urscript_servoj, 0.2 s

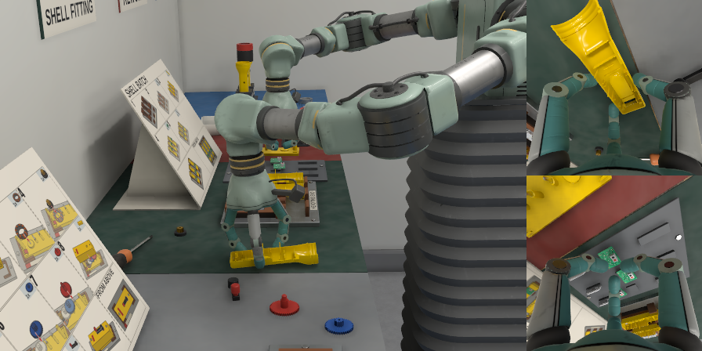R joints 74 49 -84 98 -134 103 77, 501 -288 48, 0 0 -100, -50 87 0, 20, tips 0 -18 133, 16 9 133, -15 9 133. L joints 71 43 -81 84 -134 107 100, 525 284 22, -9 -1 -100, -6 100 0, 56, tips 0 38 146, 30 -18 146, -30 -18 146. Torso joints 358. Base. Camera 457 1388 519, 5 -95 -31, -100 -4 -3
servoj([1.2919, 0.8635, -1.4611, 1.7150, -2.3347, 1.8031, 1.3355]) # right
rq_move(220) # right
set_thumb([0.000, -0.018, 0.133]) # right
set_index([0.016, 0.009, 0.133]) # right
set_middle([-0.015, 0.009, 0.133]) # right
servoj([1.2379, 0.7505, -1.4121, 1.4676, -2.3329, 1.8637, 1.7389]) # left
rq_move(155) # left
set_thumb([0.000, 0.038, 0.146]) # left
set_index([0.030, -0.018, 0.146]) # left
set_middle([-0.030, -0.018, 0.146]) # left
set_torso([0.358])
set_base([0.000, 0.000, 0.0000])

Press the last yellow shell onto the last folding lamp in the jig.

set_thumb([0.000, -0.018, 0.132]) # right
rq_move(182) # left
set_thumb([0.000, 0.033, 0.146]) # left
set_index([0.029, -0.014, 0.145]) # left
set_middle([-0.028, -0.013, 0.145]) # left
set_base([0.000, 0.000, -0.0001])
